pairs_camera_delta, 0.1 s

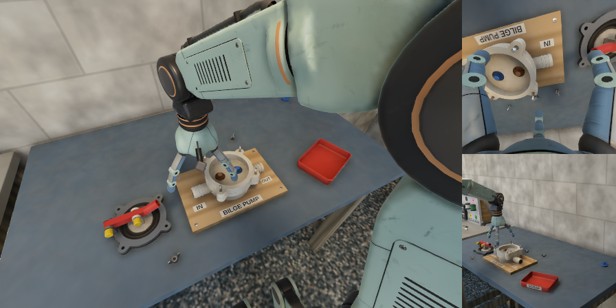R -77 38 530, -1 68 73, -95 -22 20, 142, tips 0 -88 143, 76 44 143, -76 44 143. Base. Camera 546, 0 -68 -73

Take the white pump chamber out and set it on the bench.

position x=+42 y=-10 z=+20 rotation rx=+0.0 ry=+6.5 rz=+6.2 thumb thumb_x=+0 thumb_y=+0 thumb_z=+0 index index_x=+0 index_y=+0 index_z=+0 middle middle_x=+0 middle_y=+0 middle_z=+0 | base forward=+0 left=+0 turn_left=+0.0
